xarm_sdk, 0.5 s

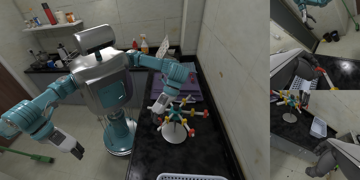R 490 -309 312, -24 -9 -97, 84 47 -26, 52, tips 15 14 124, 21 80 125, 4 80 125. L 582 59 287, 0 1 -100, -18 98 1, 10, tips 16 -34 125, 24 -60 125, 6 -59 125. Base. Camera 857 -183 766, -69 36 -62, 55 82 -14
right.set_servo_cartesian([489.5, -309.1, 312.3, -165.0, -2.1, 118.7])
right.set_gripper_position(459)
right.move_thumb(15.0, 13.5, 124.1)
right.move_index(21.1, 80.2, 125.3)
right.move_middle(4.1, 80.4, 124.9)
left.set_servo_cartesian([581.9, 59.1, 286.9, 179.7, -0.1, -169.8])
left.set_gripper_position(92)
left.move_thumb(15.5, -34.1, 124.5)
left.move_index(24.2, -59.5, 125.5)
left.move_middle(6.3, -59.5, 124.9)
base.move(0.0, 0.0, 0.0)

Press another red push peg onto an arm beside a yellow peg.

right.set_servo_cartesian([489.4, -309.0, 312.4, -165.0, -2.2, 118.7])
right.set_gripper_position(460)
right.move_thumb(14.8, 13.7, 124.0)
right.move_index(21.1, 79.9, 125.0)
right.move_middle(4.1, 80.5, 124.8)
left.set_servo_cartesian([584.4, 57.2, 276.4, 179.8, 0.3, -169.7])
left.set_gripper_position(0)
left.move_thumb(16.3, -40.9, 122.3)
left.move_index(23.6, -56.3, 124.6)
left.move_middle(6.2, -56.4, 123.8)
base.move(0.2, -0.1, 0.0)
